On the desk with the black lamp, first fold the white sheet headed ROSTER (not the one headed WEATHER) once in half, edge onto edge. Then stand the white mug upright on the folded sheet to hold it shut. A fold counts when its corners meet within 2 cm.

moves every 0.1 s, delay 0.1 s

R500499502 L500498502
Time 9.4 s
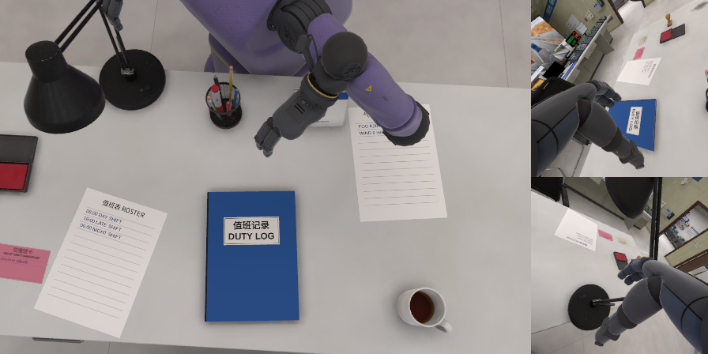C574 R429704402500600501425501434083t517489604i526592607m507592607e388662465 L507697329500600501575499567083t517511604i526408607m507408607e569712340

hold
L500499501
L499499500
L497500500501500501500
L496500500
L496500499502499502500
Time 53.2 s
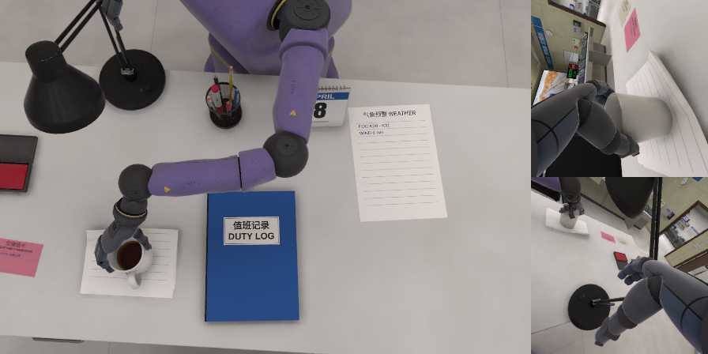C574 R429704402500600501425501434083t517489604i526592607m507592607e389661465 L424747279525585454587501548072t516499606i526411606m507411606e508712324

L505492505
L512489510
L518489514
L521494516e521496499
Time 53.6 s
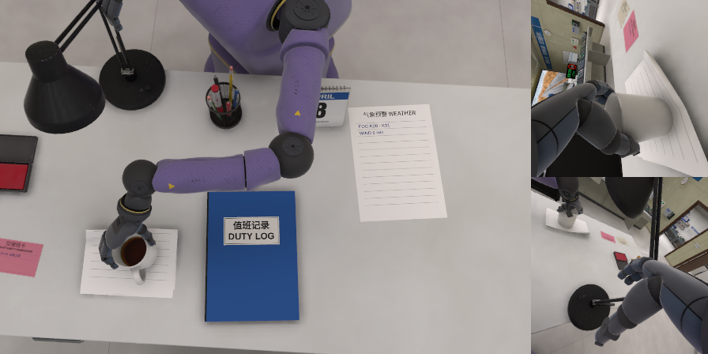C574 R429704401500600501425501434083t517489604i526592607m507592607e389661465 L427745281525585454588500548072t517498606i526411606m507411606e511711323

L519498515
L513501512
L507503509
L503504507
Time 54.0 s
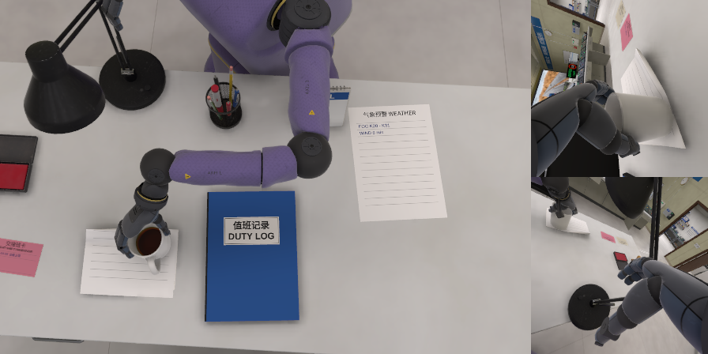C574 R429704401500600501425501434083t517489604i526592607m507592607e389661465 L434746287525585454588500548072t517498606i526411606m507411606e519710323

L502503506
hold
hold
hold
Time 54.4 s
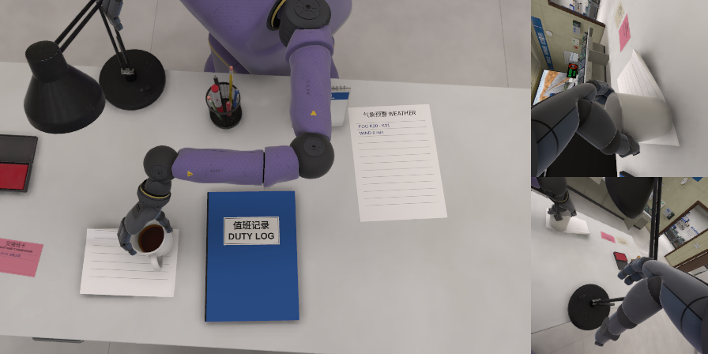C574 R429704402500600501425501434083t517489604i526592607m507592607e389661465 L435747288525585454587501548072t517498606i526411606m507411606e520711323

hold
L497500499
L492500496
L487500493
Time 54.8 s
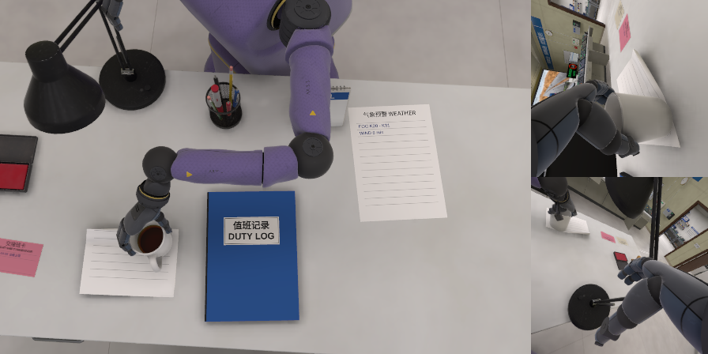C574 R429704402500600501425501434083t517489604i526592607m507592607e389661465 L435747288525585454587500548072t517498606i526411606m507411606e520711323

L485500491
L482500490
L481501489
L481501488
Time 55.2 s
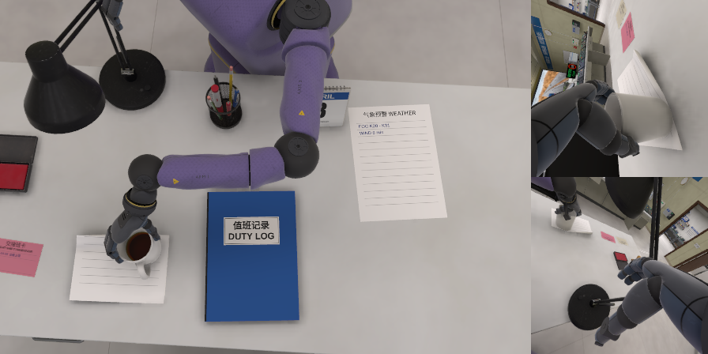C574 R429704402500600501425501434083t517489604i526592607m507592607e389661465 L427747283525585454587500549072t516499606i526411606m507411606e513711323

L482501489
L484501491
L487501493
L491501494
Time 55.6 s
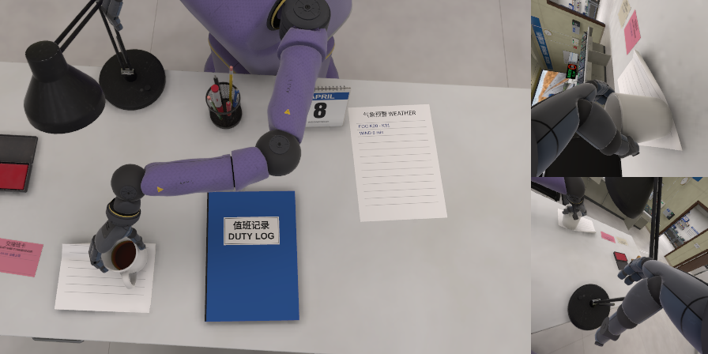C574 R429704402500600501425501434083t517489604i526592607m507592607e389661465 L420747279525585454587500548072t516499606i526411606m507411606e504712324

L494501496t503471499
L497501499
hold
L500501501
